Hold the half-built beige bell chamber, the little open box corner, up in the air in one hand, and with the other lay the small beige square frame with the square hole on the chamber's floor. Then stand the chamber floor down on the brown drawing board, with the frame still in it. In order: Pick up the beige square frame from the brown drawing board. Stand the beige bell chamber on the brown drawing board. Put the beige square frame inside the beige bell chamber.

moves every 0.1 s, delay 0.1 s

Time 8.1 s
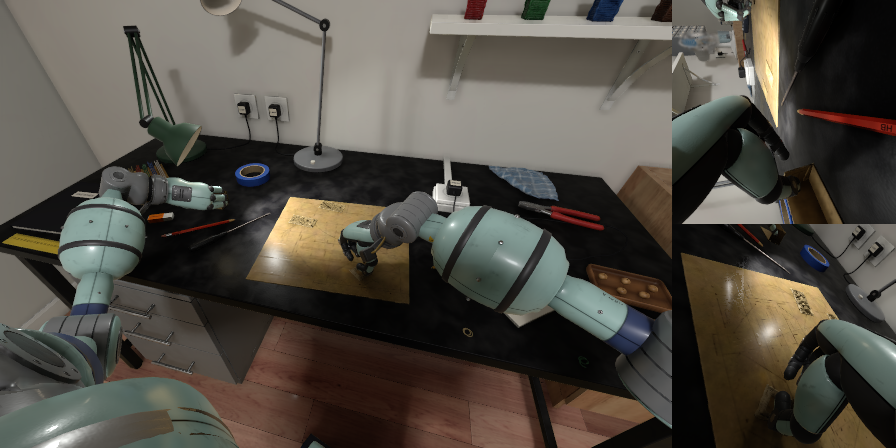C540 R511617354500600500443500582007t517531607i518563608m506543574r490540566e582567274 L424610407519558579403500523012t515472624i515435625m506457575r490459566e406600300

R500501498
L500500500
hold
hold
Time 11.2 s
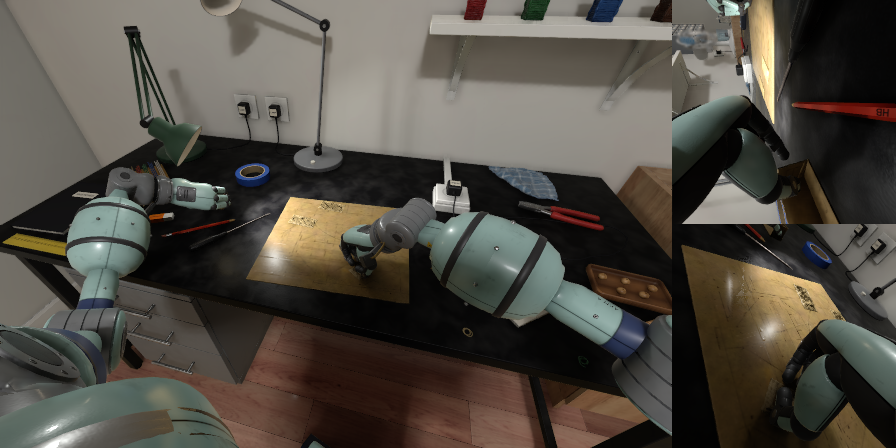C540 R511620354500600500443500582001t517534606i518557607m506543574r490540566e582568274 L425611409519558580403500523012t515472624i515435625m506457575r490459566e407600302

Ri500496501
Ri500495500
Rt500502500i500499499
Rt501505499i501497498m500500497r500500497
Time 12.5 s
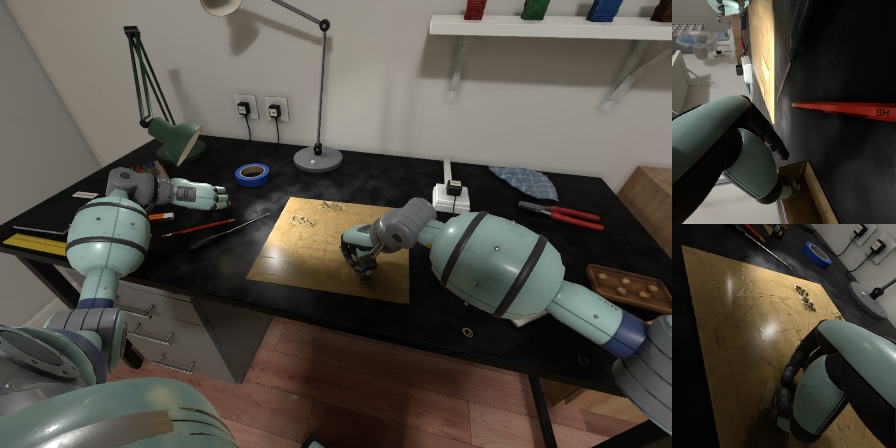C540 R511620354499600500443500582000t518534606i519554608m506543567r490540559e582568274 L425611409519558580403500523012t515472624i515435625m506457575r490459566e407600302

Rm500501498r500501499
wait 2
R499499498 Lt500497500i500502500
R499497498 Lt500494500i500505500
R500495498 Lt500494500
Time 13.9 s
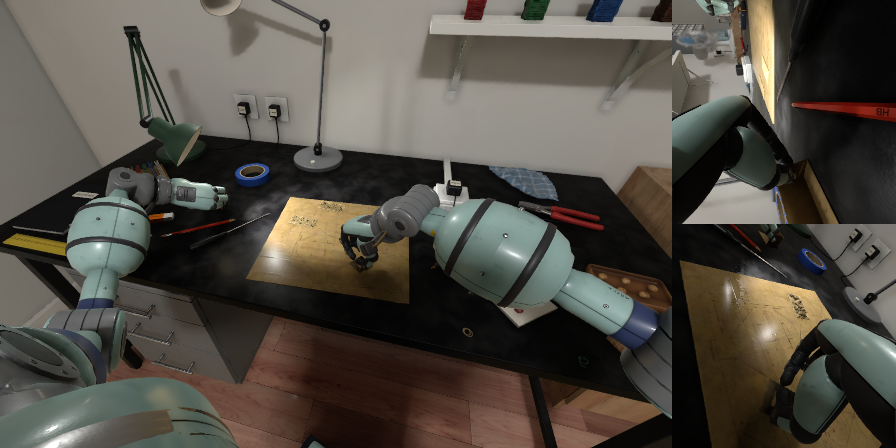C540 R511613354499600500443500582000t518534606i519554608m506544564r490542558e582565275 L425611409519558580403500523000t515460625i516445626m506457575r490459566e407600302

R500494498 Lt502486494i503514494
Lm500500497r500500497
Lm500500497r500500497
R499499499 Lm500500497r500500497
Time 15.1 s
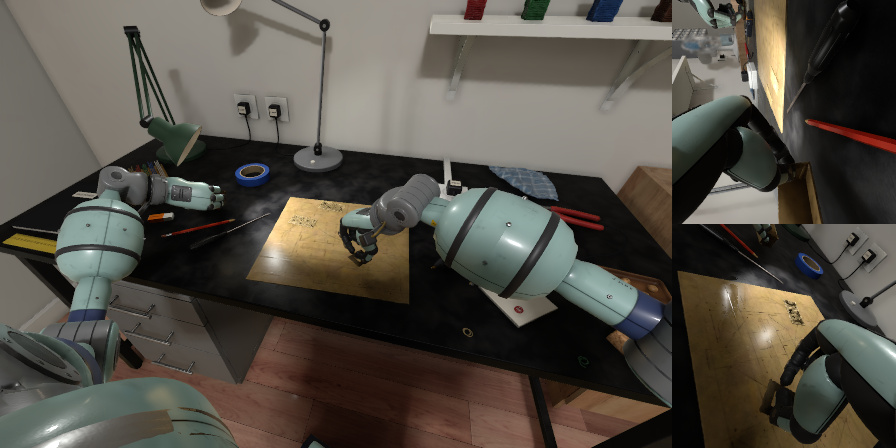C540 R510609355499600500444500583000t518534606i519554608m506544564r490542558e582562276 L427606402521558579403500525000t515459624i518447625m507456565r490458557e405602297

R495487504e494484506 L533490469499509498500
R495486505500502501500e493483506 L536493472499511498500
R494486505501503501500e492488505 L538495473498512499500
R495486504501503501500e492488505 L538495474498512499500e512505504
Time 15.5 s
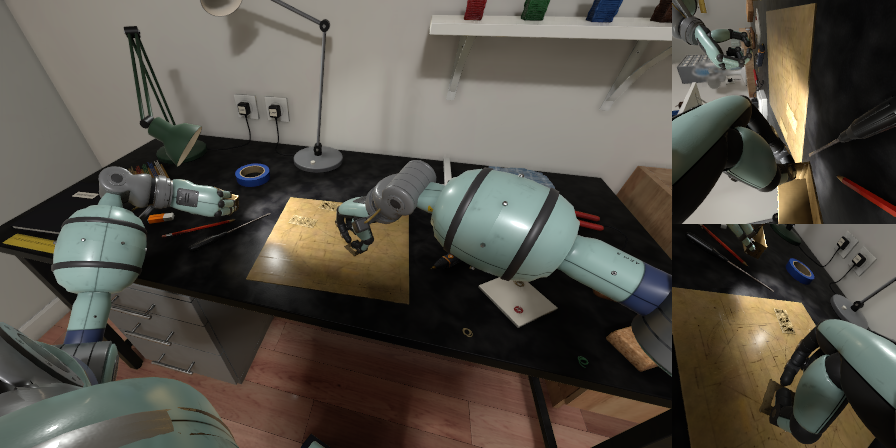C540 R508604358498600501446498584000t518534606i519554608m506544564r490542558e581554279 L440602389531558575407502537000t515459624i518447625m506456563r490457555e406606291

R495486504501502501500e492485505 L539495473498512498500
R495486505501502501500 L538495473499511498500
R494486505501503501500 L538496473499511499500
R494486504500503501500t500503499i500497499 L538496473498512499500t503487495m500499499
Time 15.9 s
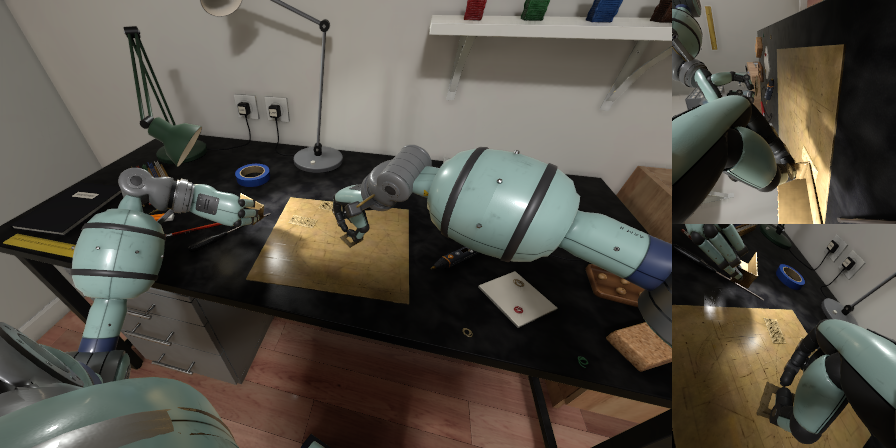C540 R506598361497600502450497586000t518536605i520552607m506544564r490542558e579547280 L457600377544559568414504552000t515459624i518447625m506456563r490457555e410609290

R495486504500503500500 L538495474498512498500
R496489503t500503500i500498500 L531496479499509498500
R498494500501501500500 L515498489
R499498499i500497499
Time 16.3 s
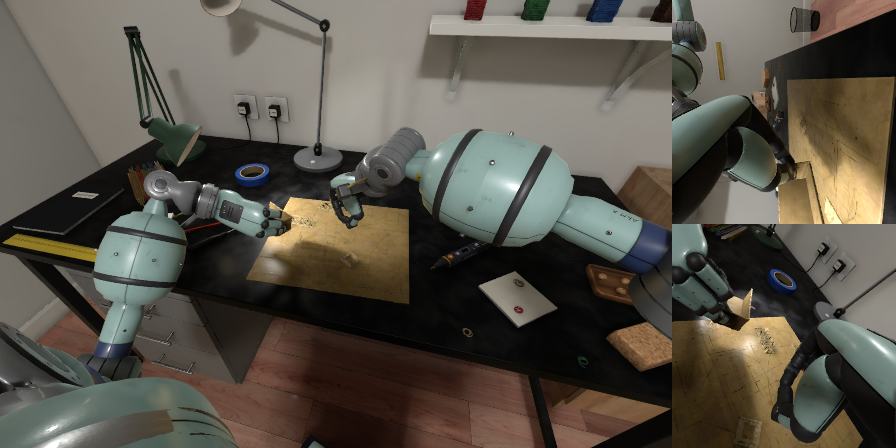C540 R504593363496600502453496588000t518538605i520550607m506544564r490542558e576544281 L473598366554560559424507564000t516459624i518447625m506455563r490457555e413611290

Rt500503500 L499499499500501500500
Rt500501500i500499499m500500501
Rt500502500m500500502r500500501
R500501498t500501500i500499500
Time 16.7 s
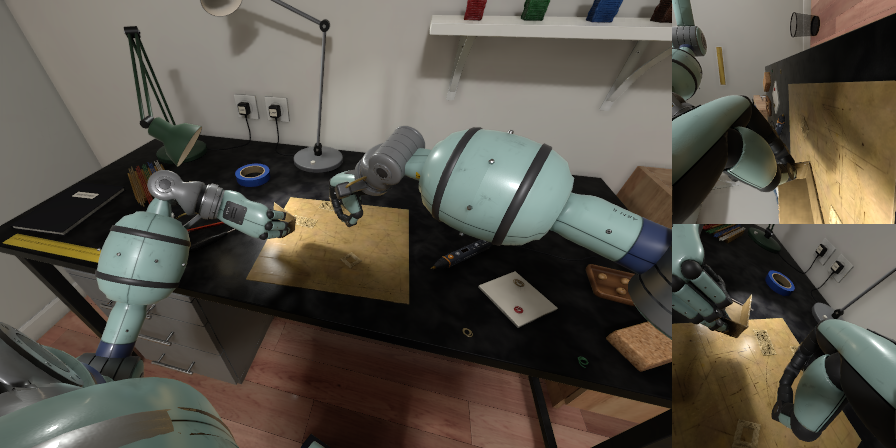C540 R504593363496600503454495589000t518538606i519550607m506544564r490542558e576544281 L474598366555560558425507565000t516459624i518447625m506455563r490457555e414611290

R501505498500499500500t500499500i499503500m500501503r500499503
R501513498500497499500t500495501i499509501m500500504r500499505
R503523499499494498500t500492502i498512500r500499506
R503531499498493498500t500494501m500500503r500499505
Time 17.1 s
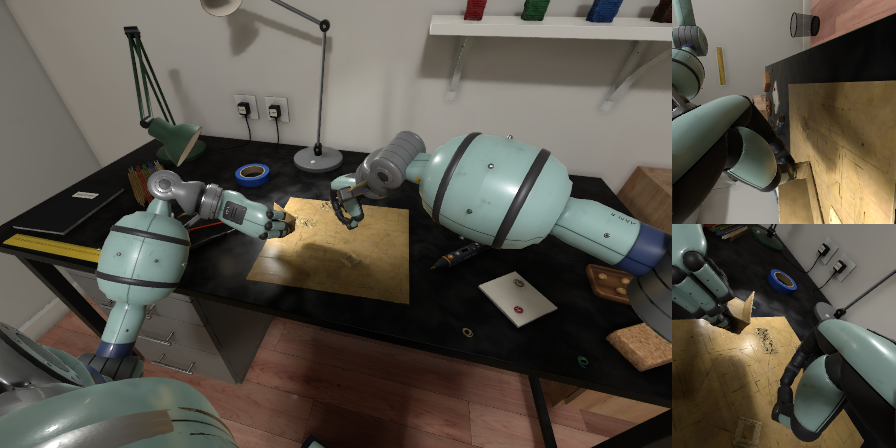C540 R505596363497600503452496588000t517537606i519554607m506545568r490541561e576545281 L474598366555560558425507565000t516459624i518447625m506455563r490457555e414611290

R503536499498492498500t500497500m500500502
R503536499499493498500m500500502
R502531498500495499500m500500502 Lt504487495
R501524498500497499500m500500502e491509501
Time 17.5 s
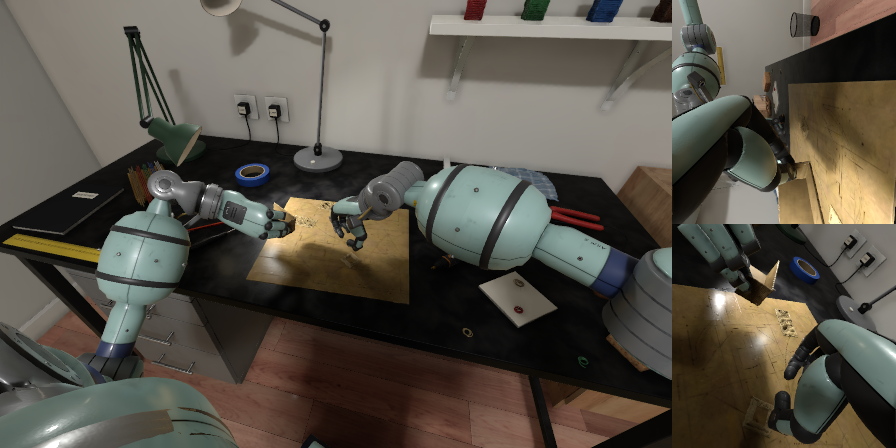C540 R506610364499600500443500582008t517531607i518563608m506544571r490540566e574553281 L474598366555560558425507565000t516459624i518447625m506455563r490457555e414611290

R500516498m500500502e491501502
R500508499e492501502
R499505498m500500502e493504501
R499503497e495504500
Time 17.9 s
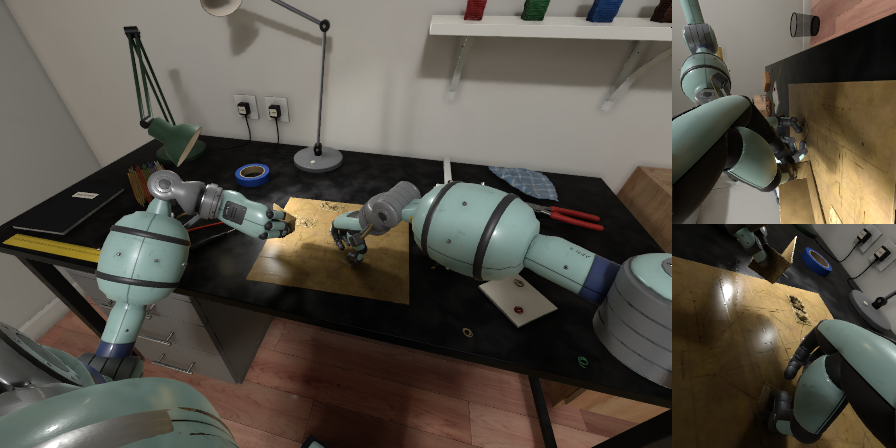C540 R507619364500600500440500580008t517531607i518563608m507544573r490540566e572554281 L474598366555560558425507565000t517459624i518447625m506455563r490457555e414611290

hold
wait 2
R500499498
R500500498
R499501498
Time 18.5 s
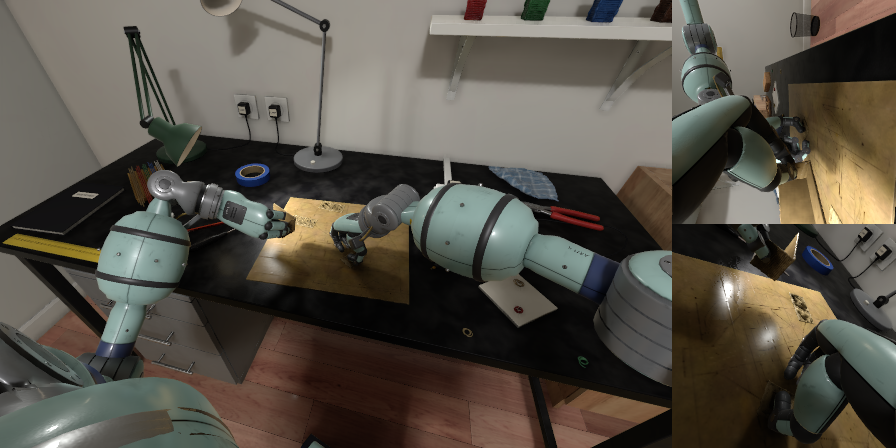C540 R507619364500600500440500580008t517531607i518563608m507544574r490540566e572553281 L474598366555560558425507565000t517459624i518447625m506455563r490457555e414611290

R499501498
hold
R499501497
hold
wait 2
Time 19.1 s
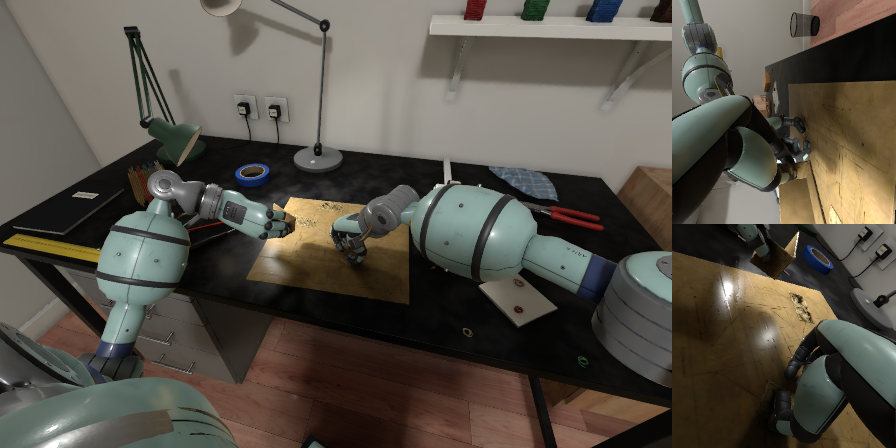C540 R507620364500600500441500580008t517531606i518563607m507544574r490540566e572554282 L474598366555560558425507565000t517459624i518447625m506455563r490457555e414611290

Ri500496500
hold
Ri500495500
Ri500495500
R500500497
Ri500495500
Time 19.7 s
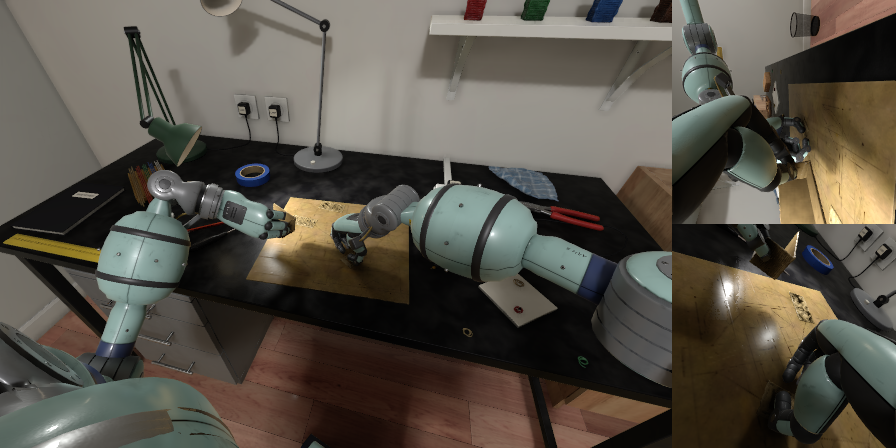C540 R507620364500600500441500580005t517531606i518558608m507544574r490540566e572554282 L474598366555560558425507565000t517459624i518447625m506455563r490457555e414611290

Ri500495500
hold
Rt500502499i500500499
Rt501506498i501498498m500500497r500500497
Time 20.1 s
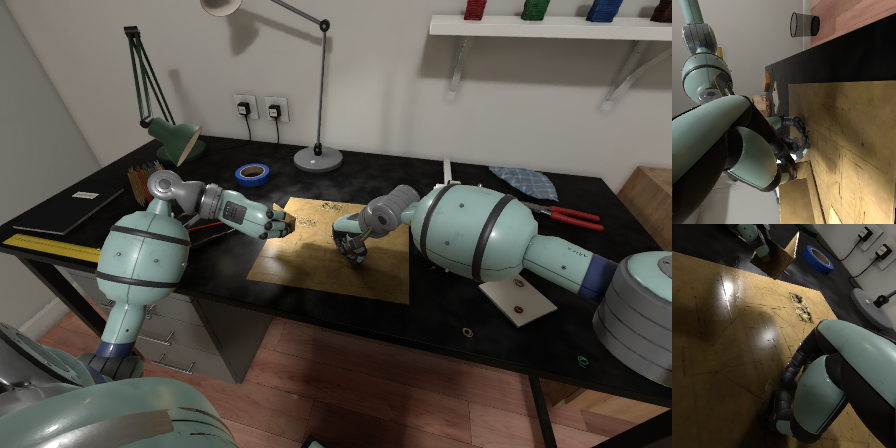C540 R507620364500600500440500580002t517531606i519552608m507544574r490540566e572554281 L474598366555560558425507565000t517459624i518447625m506455563r490457555e414611290

R499500498
R499500498m500500497r500500497
Rt500503499m500500497r500500497
Rm500500497
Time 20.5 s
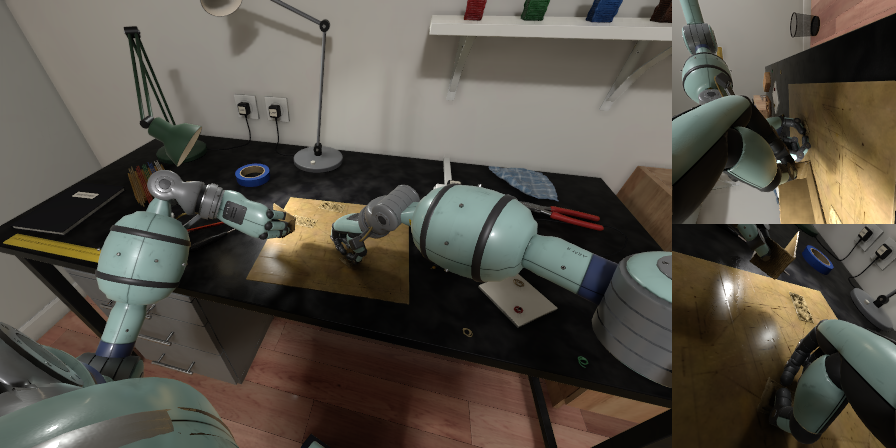C540 R507620364500600500441500580000t518534606i520554607m507544571r490540563e572554282 L474598366555560558425507565000t517459624i518447625m506455563r490457555e414611290

Rm500500497r500500497
Lt504488496i501514494
Rm500500497r500501498
hold
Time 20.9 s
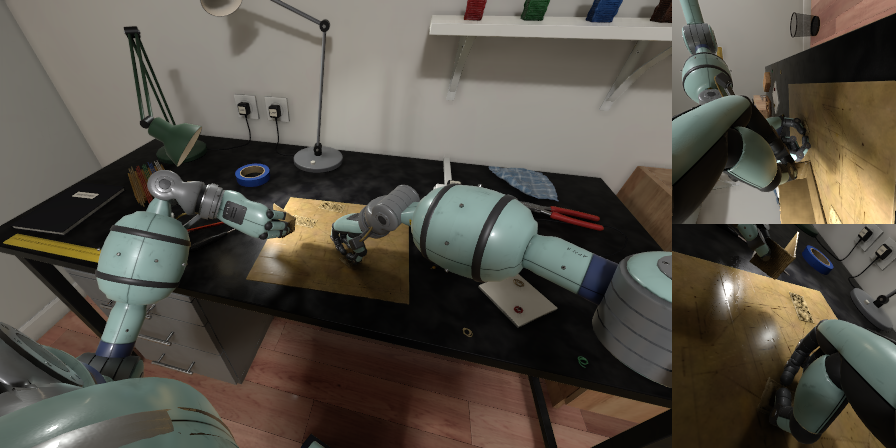C540 R507620364500600500441500580000t518534606i520554607m507544568r490540559e572554282 L474598366555560558425507565000t517459624i518447625m506455563r490457555e414611290

R499500498
Rm500500498r500501499
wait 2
R499498498
R499497498
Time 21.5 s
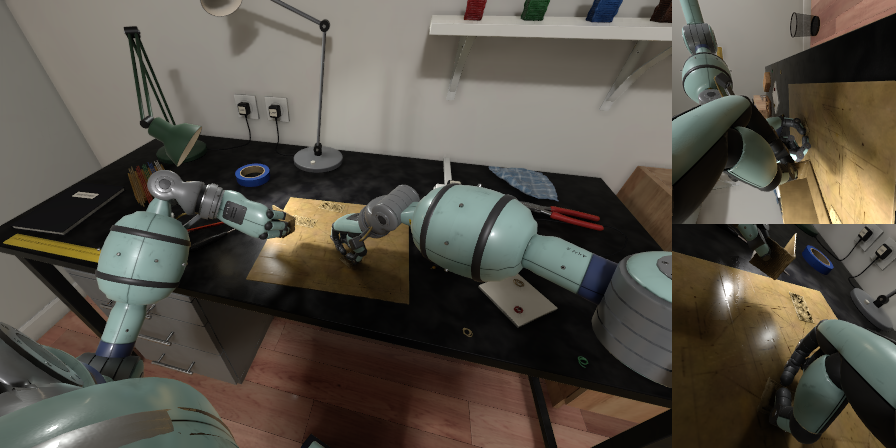C540 R507620364500600500441500580000t518534606i520554607m507544564r490542558e572554282 L474598366555560558425507565000t517459624i518448625m506455563r490457555e414611290

R499494498
R500491497e498508499
R500489497
R500490497
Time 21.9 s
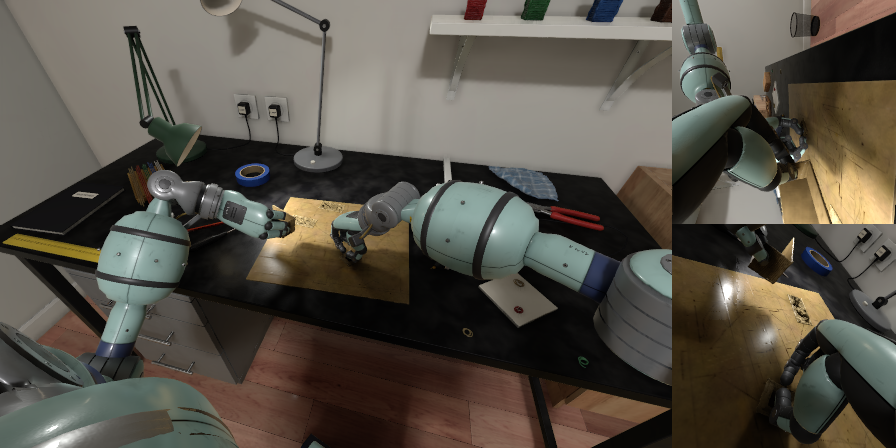C540 R507618364500600500440500580000t518534607i520554607m507544564r490542558e572554281 L474598366555560558425507565000t517459624i518448625m506455563r490457555e414611290

R500489498
R499489498
R499489498
R500489498
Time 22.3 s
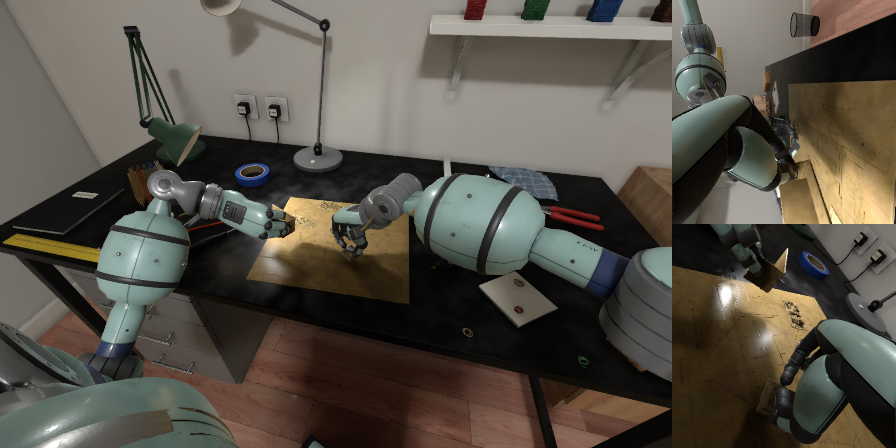C540 R507614364500600500440500580000t518534607i520554607m507544564r490542558e573552281 L474598366555560558425507565000t517459624i518448625m506455563r490457555e414611290

R500489498
R500488498
R499488498
R499488498 L500499498
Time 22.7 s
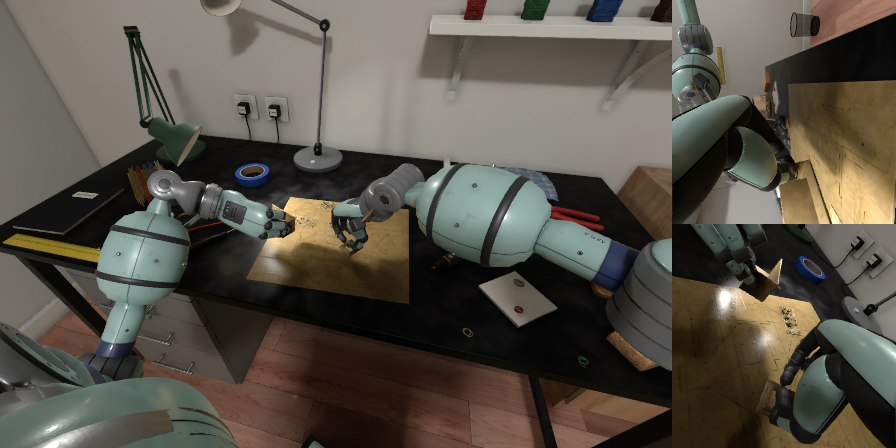C540 R507609364500600500440500580000t518534607i520554607m507544564r490542558e574549281 L474598366555560558425507565000t517459624i518448625m506455563r490457555e413611290

R499489498 L502499497
R500489498 L505500496500501500500
R500489498 L510500493500502500500
R500488498 L515500490500503499500
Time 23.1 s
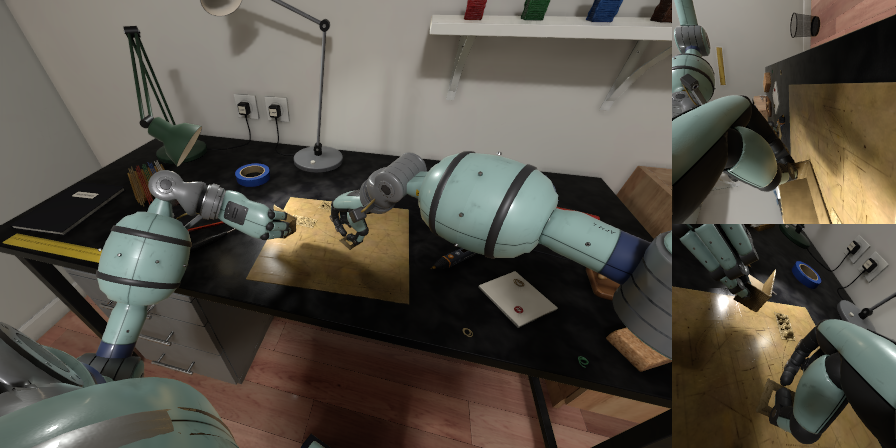C540 R507605364500600500440500580000t518534607i520554607m507544564r490542558e574547282 L475598365556560557425507566000t517459624i518448625m506455563r490457555e414611290

R499488497 L521500487501504499500
R499488497 L526500484501505498500
R499489498 L529500483500505498500
R500489499 L531500483500505499500
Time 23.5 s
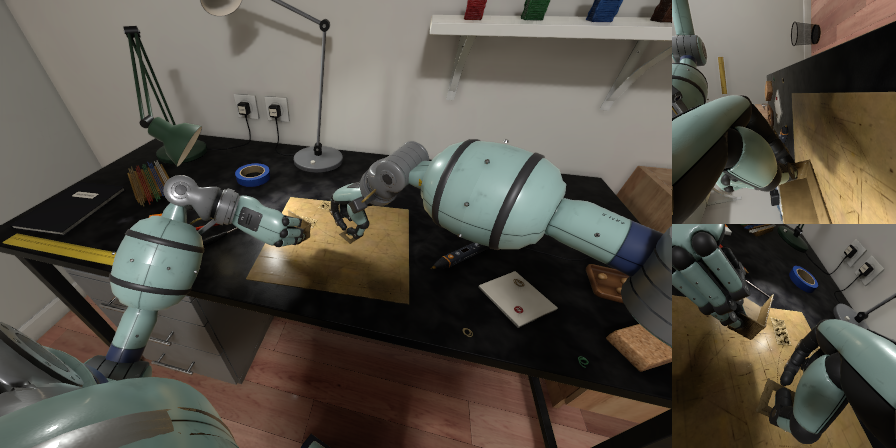C540 R507600364500600500440500580000t518534607i520554607m507544564r490542558e575544282 L484598360560559555429507570000t517459624i518448625m506455563r490457555e417613289

R500489498 L532499484500506499500e520504508
R499490498 L531499485500506498500e522504508
R499491498 L532498485500505498500e522503509
R499492498 L531498487500505498500e521502510
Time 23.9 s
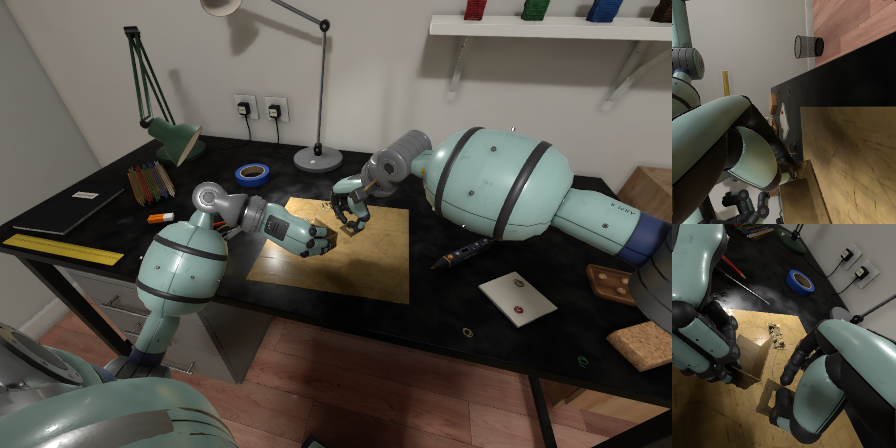C540 R507596364500600500441500580000t518534607i520554607m507544564r490542558e575542282 L498599353565558549435509576000t517459624i518448625m506455563r490457555e423616289

R500493498 L528498489500505499500e520501511
R500495498 L524498492501504499500
L519498494501503499500
R499498498 L514498495500503499500
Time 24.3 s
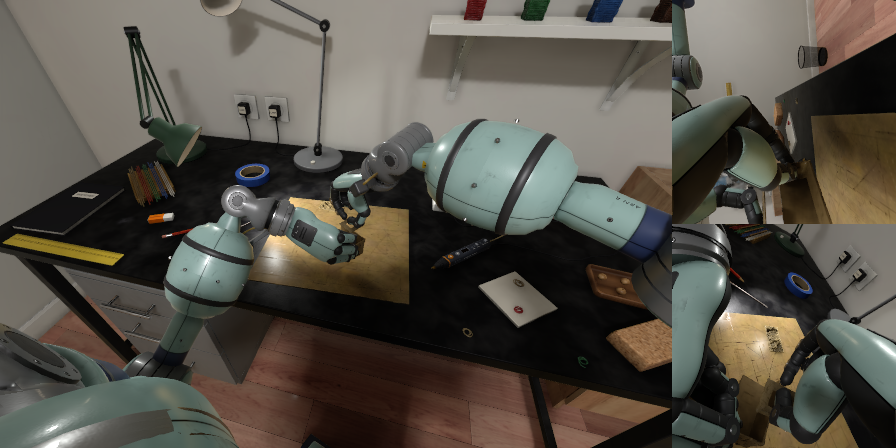C540 R507594364500600500440500580000t518534607i520554607m507544564r490542558e575541282 L510598348569557545440509580000t517459624i518448625m506455563r490457555e430617292

L510498496
L506499497
L503499498
hold
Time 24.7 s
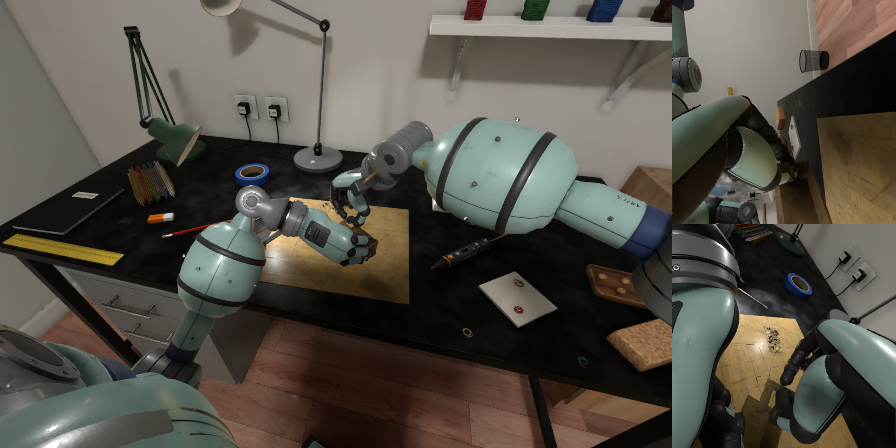C540 R507593364500600500440500580000t518534607i520554607m507544564r490542558e575541282 L515598347571556543443510581000t517459624i518448625m506455563r490457555e432617293

hold
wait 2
R500501497
R499503497 L499498499501500500500
R499506497 L499497499502501501500
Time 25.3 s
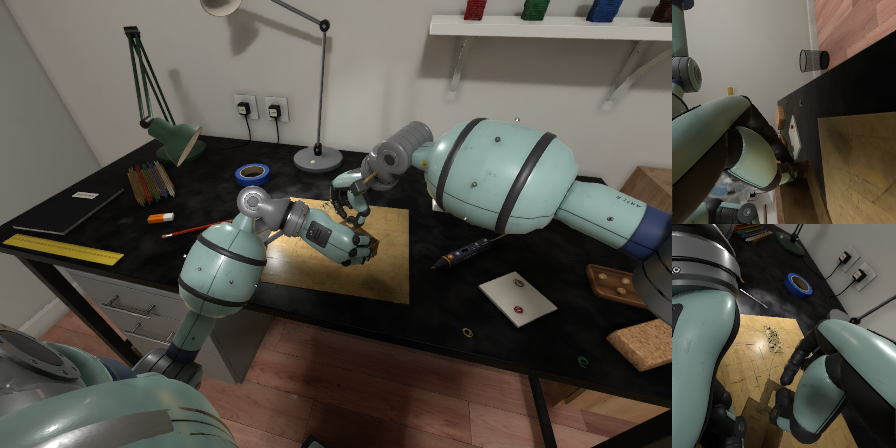C540 R507594364500600500440500580000t518534607i520554607m507544564r490542558e575541282 L516597347571556543443510581000t517459624i518448625m506455563r490457555e433617293

R499508497 L500496499503501501500
R500509497 L500496499
R501510497 L499496499502500501500
R501510497 L499497498503500501500
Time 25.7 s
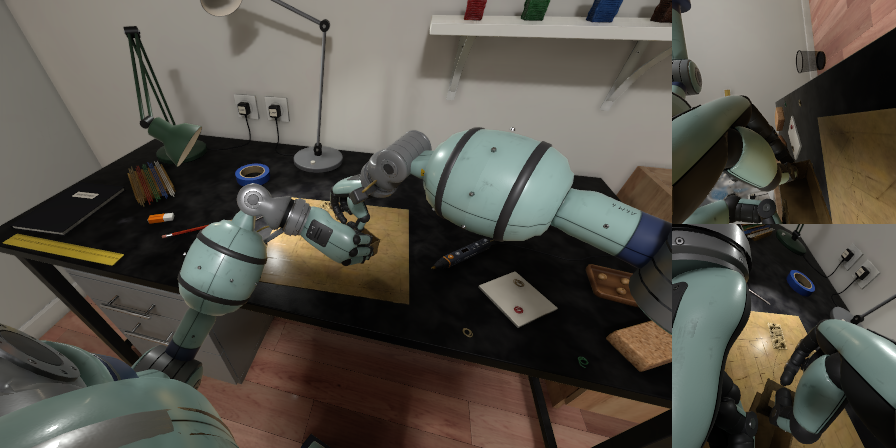C540 R507597363500600500440500580000t518534607i520554607m507544564r490542558e575543281 L516596347570555544443507582000t517459624i518448625m506455563r490457555e432616294

R501509497 L500497498
R500506498 L500497499501500500500
R500505498 L499498499501500501500
R500503498 L499499499
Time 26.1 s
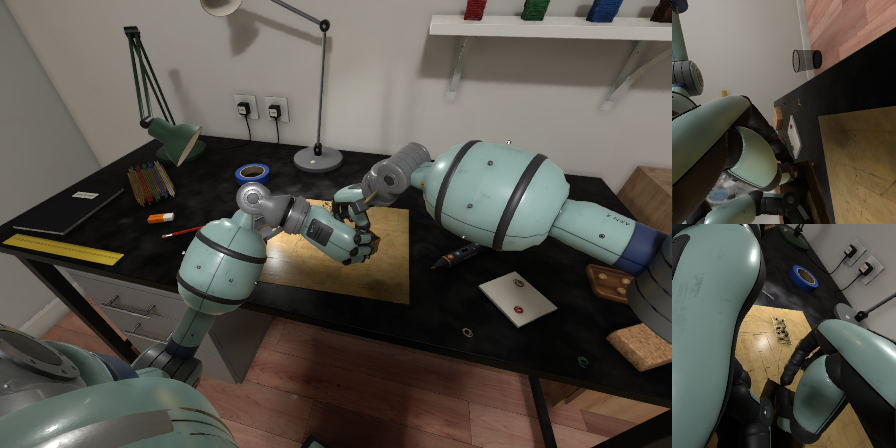C540 R507601363500600500440500580000t518534607i520554607m507544564r490542558e575545281 L516595347570555546443504582000t517459624i518448625m506455563r490457555e432616294

R500501498 L499499499501500500500t503487495
hold
R499500498
hold
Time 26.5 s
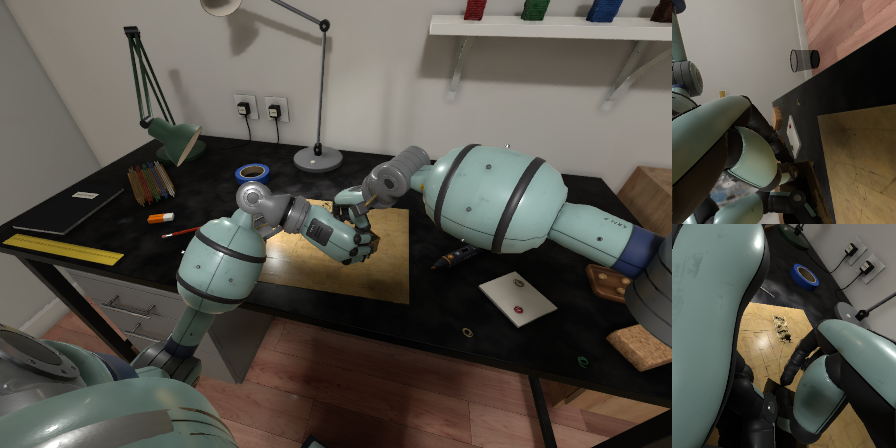C540 R507602363500600500440500580000t518534607i520554607m507544564r490542558e575546281 L516595347570555546443502582000t517459624i518447625m506455563r490457555e432616295

hold
Rt500502499i500497499
Rt500501500i500499500
Rt500499500i500501500
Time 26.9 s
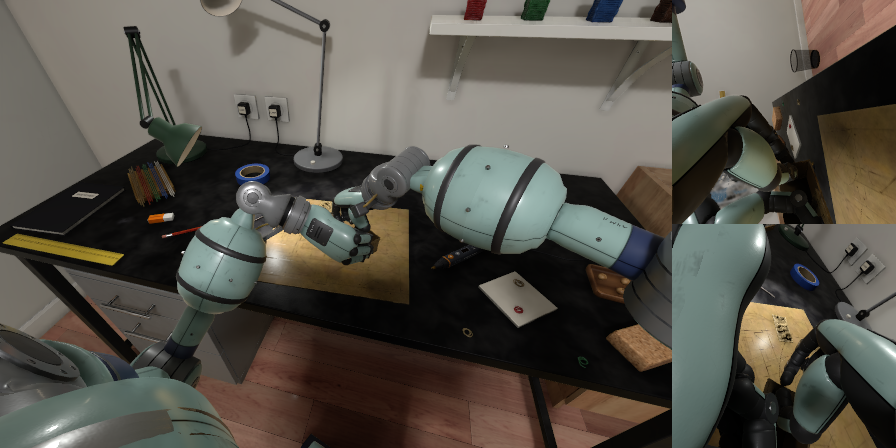C540 R507603363500600500440500580000t518534607i519554608m507544564r490542558e575546281 L516595347570555546443502582000t517459624i518447625m506455563r490457555e432616295

hold
R500500498t500499500i500502500
Rt500496500i499506500m500499504r500499503
Rt500497500i499506500m500500506r500499505
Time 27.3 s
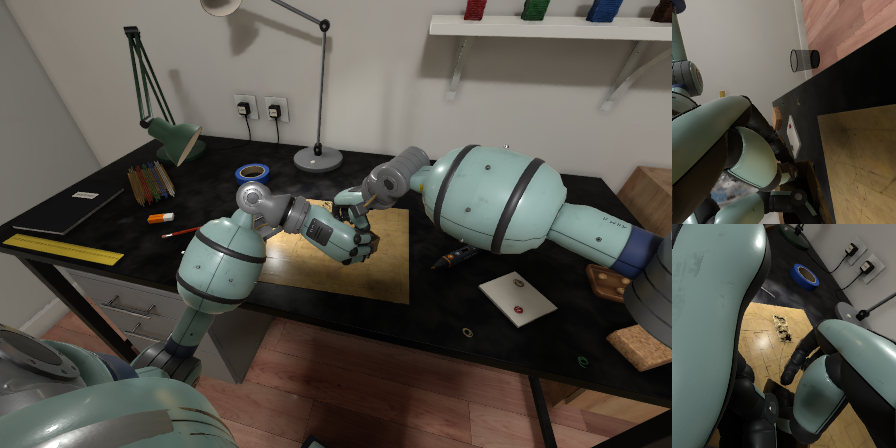C540 R507603363500600500440500580001t518533607i519555608m507544564r490542558e575546281 L516595347570555546443502582000t517459624i518447625m506455563r490457555e432616295

Rt500499500i499505500m500499507r500499506
Rt500502500m500500505
hold
hold
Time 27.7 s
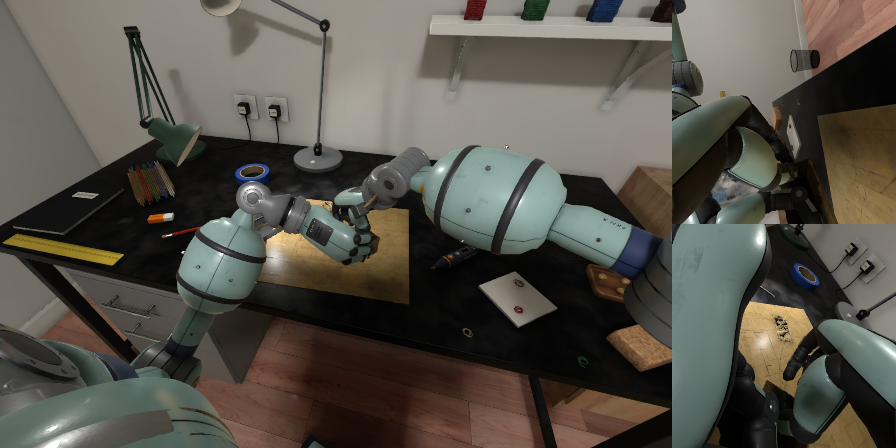C540 R507603363500600500440500580006t518531607i518561608m507543571r490541564e575546281 L516595347570555546443502582000t517459624i518448625m506455563r490457555e432616295

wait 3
R499498498
R499497498
R499495498
R499492498
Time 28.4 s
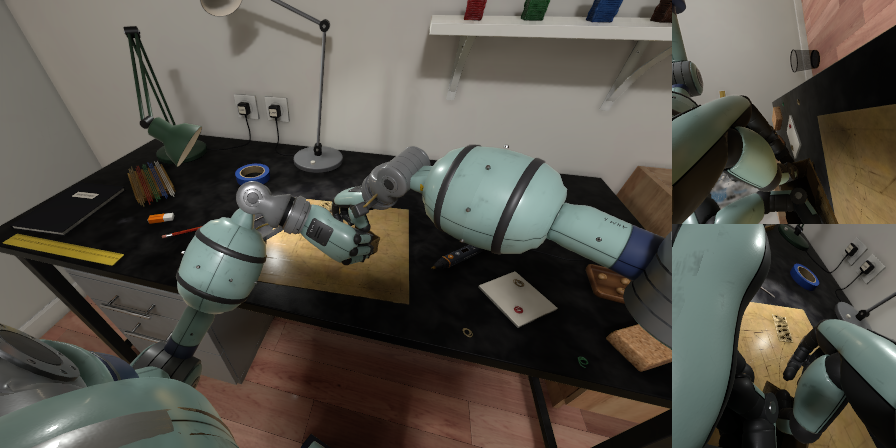C540 R507603363500600500440500580005t518532607i518562608m507543572r490541564e575546281 L516595347570555546443502582000t517459624i518448625m506455563r490457555e432616295

R499490499
R499487499m500500501r500500501
R498484500
R497480500r500500501
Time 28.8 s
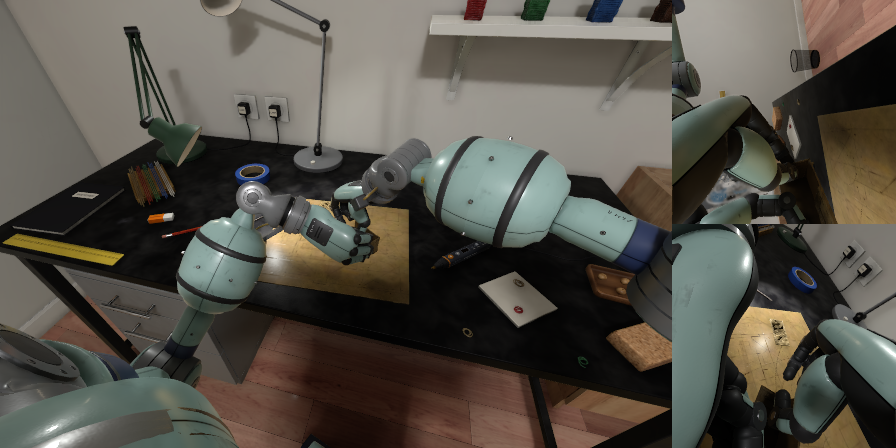C540 R507599363500600500441500580005t518532607i518562608m507543573r490541564e575544281 L516595347570555546443502582000t517459624i518448625m506455563r490457555e432616295

R497479501m500500501r500500501
R497480501
R497484501
R498489500
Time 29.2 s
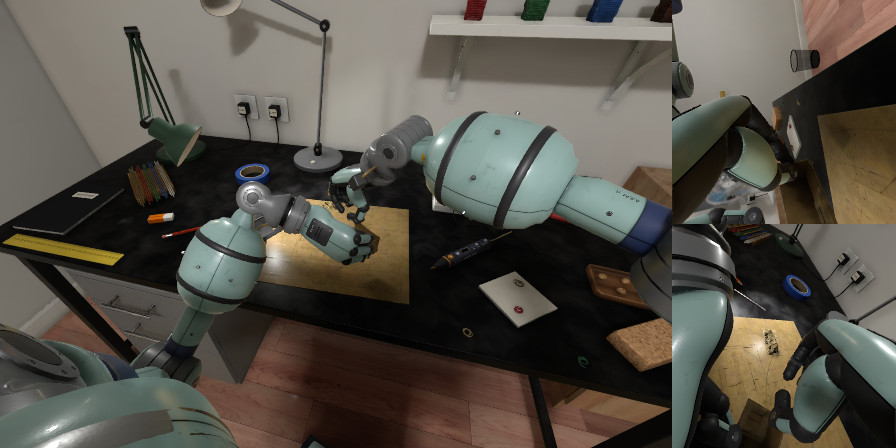C540 R506591365500600500440500580005t518532607i518562608m507543574r490541566e574539282 L516595347570555546443502582000t517459624i518448625m506455563r490457555e432616295

R499493499
R499496499
hold
Lt501487495
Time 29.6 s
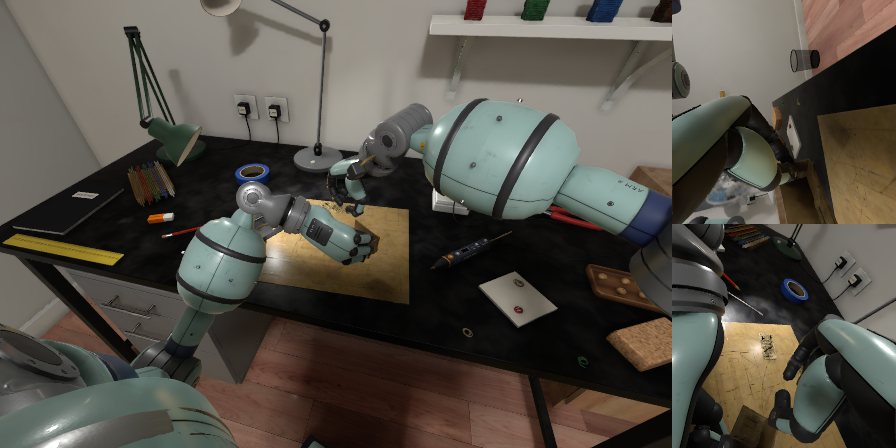C540 R506588365500600500440500580005t518532607i518562608m507543574r490541566e573538282 L516595347570555546443502582000t517459624i518448625m506455563r490457555e432616295

hold
R500499497500501500500t499498500i499502500
R502496498501502501500t499494500i499505500 L500501499
R504492499502504501500t499491501i499508500 L500504499
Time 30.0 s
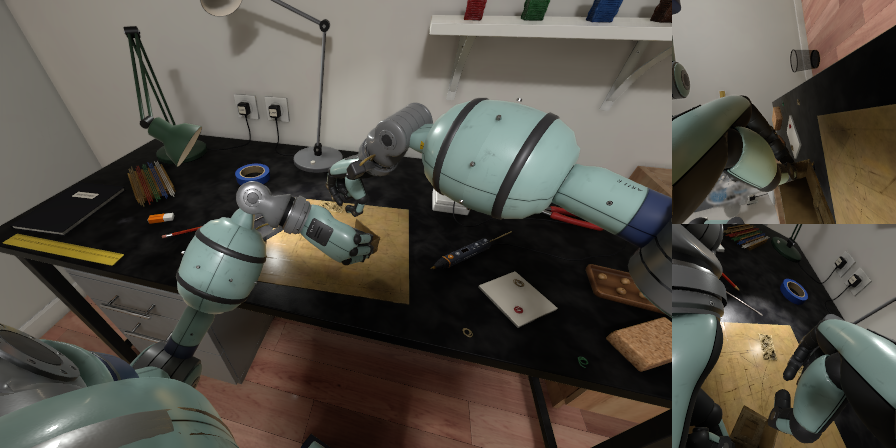C540 R506588365500600500441500581006t518532607i518562608m507543574r490541566e573538282 L516595347570555546443502582000t516459624i518447625m506455563r490457555e432616295

R509487499503507501500t499490501i499510500 L499509500
R514483498504510502500t499491501i499509500 L499513501499500500500
R519483499505512503500t499495499 L500516502
R522486498506512503500 L500517501e507503497
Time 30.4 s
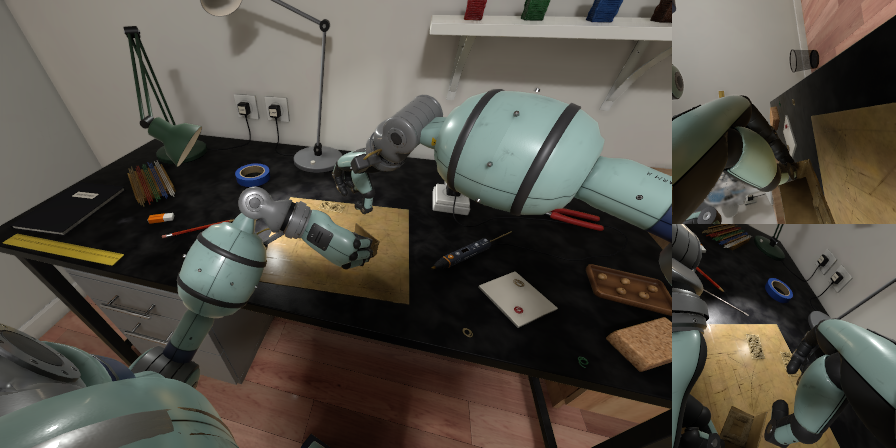C540 R509583366498600504449495586022t516521608i517573608m507543574r490541566e578534280 L516599347570555546443503582000t516459624i518447625m506455563r490457555e431616293

R525489498507511503500 L500516501
R525492497508511503500 L500514501
R525493496508510503500 L499511501499500500500
R522494496507509503500 L499507500
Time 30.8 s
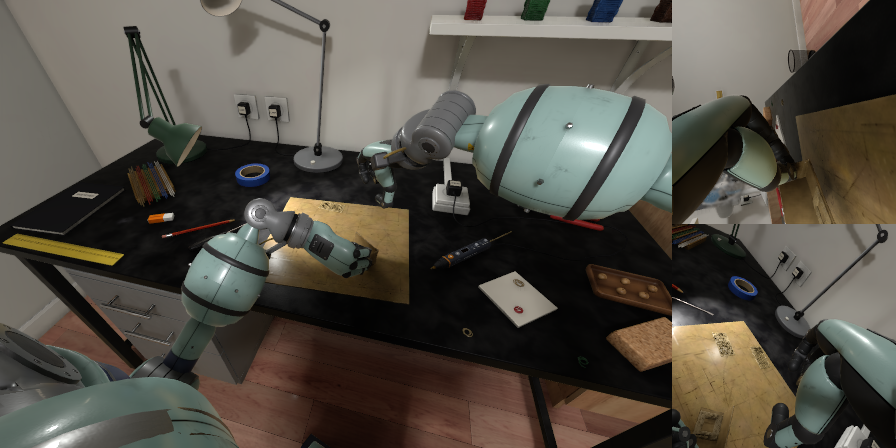C540 R520578366495599515465484592025t516519606i516575608m507543574r490541566e588531276 L516606349570555546443503582000t516459624i518447625m506455563r490457555e432618289

R516495497505507502500 L499504500
R510497498503504501500 L500503499
hold
R500500498500501500500
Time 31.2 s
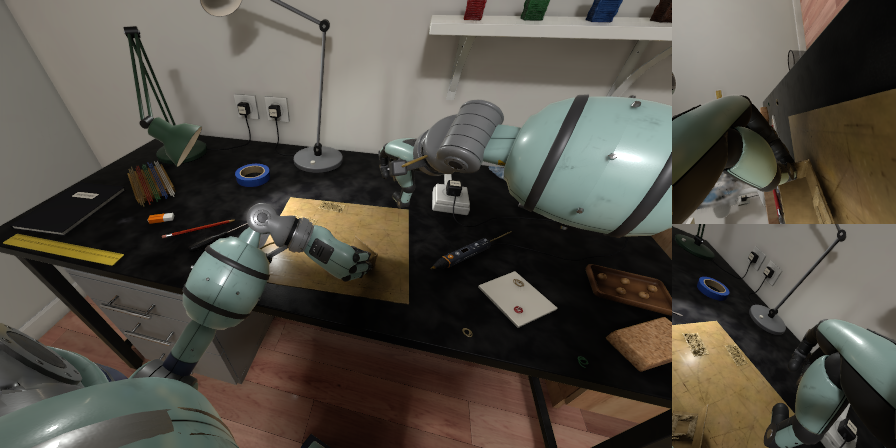C540 R527576366494597524475476594025t516519606i516575608m507543574r490541566e595532272 L516609349570556545443504582000t516459624i518447625m506455563r490457555e431618289

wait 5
R499500498
hold
Lt503487495
hold
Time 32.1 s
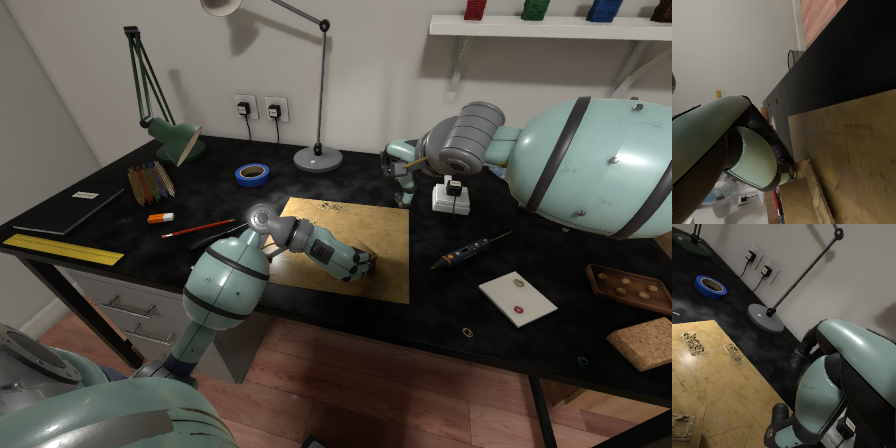C540 R528576366494597524476476594025t516519606i516575608m507543574r490541566e595532272 L516609349570556545443504582000t516459624i518447625m506455563r490457555e431618289

hold
L499500499
L499501499
L499501499
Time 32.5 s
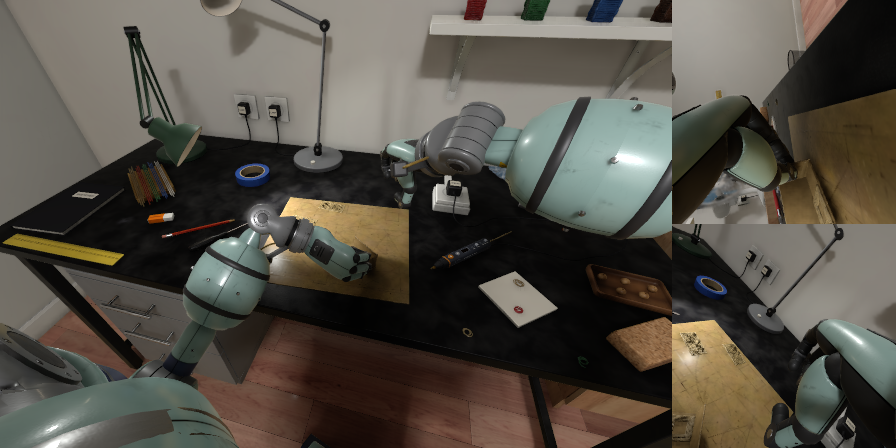C540 R528576366494597524476476594025t516519606i516575608m507543574r490541566e595532272 L516609349570556545443504582000t517459624i518447625m506455563r490457555e431618289

L500501499
L500501499
L499501499
L499501499
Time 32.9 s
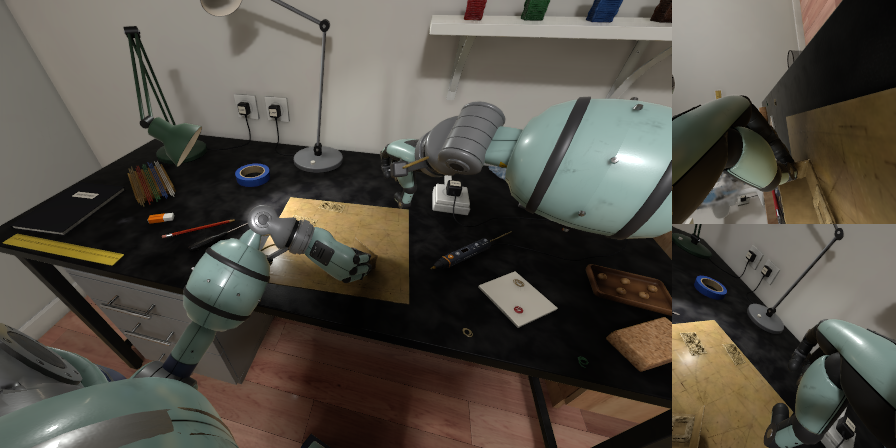C540 R528576366494597524476476594025t516519606i516575608m507543574r490541566e595532272 L516610349570556545443504582000t517459624i518447625m506455563r490457555e431619288

L500499499
hold
hold
L499499499
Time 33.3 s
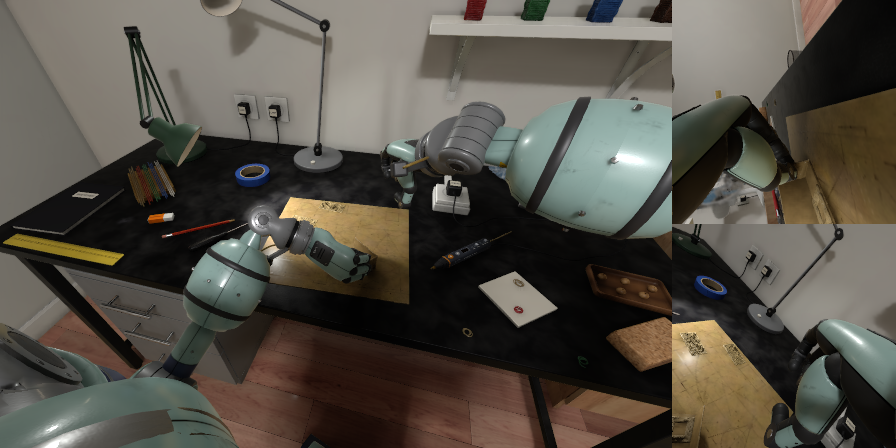C540 R528576366494597524476476594025t516519606i516575608m507543574r490541566e595532272 L516610349570556545443504582000t516459624i518447625m506455563r490457555e431619288

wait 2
Rt500498500i500501500 Lt502490497i501510496
Rt499494503i499505503 Lt501497499i500503499
Rt499491508i499507507 Lt500501500i500499500
Rt499490513i499510513
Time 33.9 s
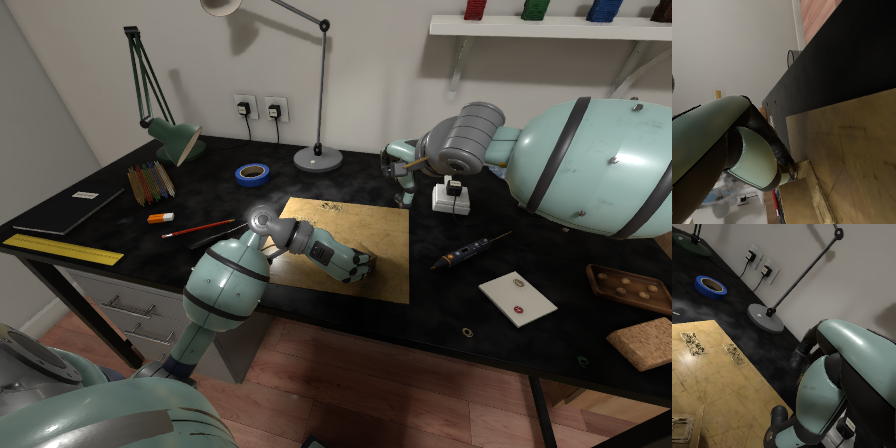C540 R528576366494597524476476594031t515515608i516579610m507543574r490541566e595532272 L516610349570556545443504582000t516460624i517447625m506455563r490457555e431619288

Rt500490514i500510514 Li500499500
Rt501494509i500506509 Lt500501500
Ri500502503 Lt500503500i500497500
Ri500500501 Lt500507500i499493500m500501503r500501503
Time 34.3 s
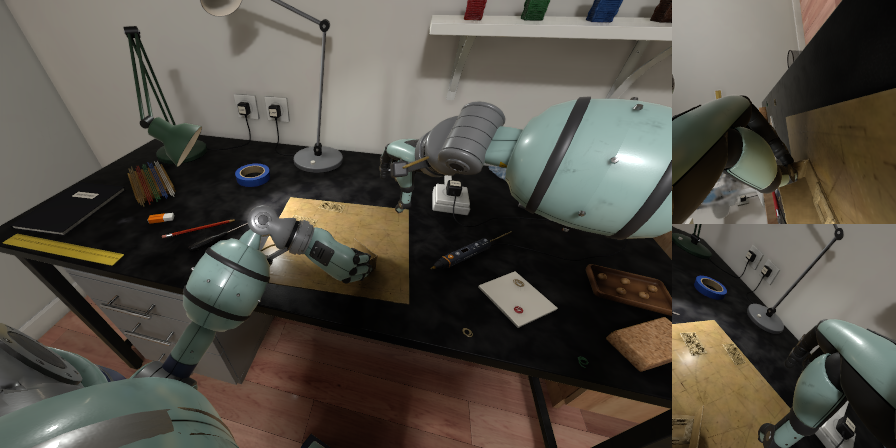C540 R528576366494597524476476594048t516504623i515590625m507543574r490541566e595532272 L516610349570556545443504582000t516462624i517445626m506455563r490457555e431619288

Rt500499501 Lt499510500i498490500r500502506
Lt499512500i498489500m500501507r500503506
Rt499499500 Lt499512500i498489500m500500503r500501506
Lt500512500i499488500m500502505r500500505
